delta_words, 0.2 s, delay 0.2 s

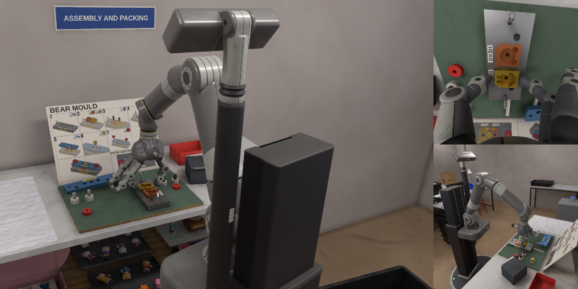R -208 756 1438, -3 100 -2, -86 -4 -50, 59, tips 0 -42 176, 30 120 161, 0 40 178, -30 123 159. Base. Camera 812, 2 38 92, 100 -6 0

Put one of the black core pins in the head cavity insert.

R up 5 open 1t500499499i500501498m500500500r500503497 B500500500
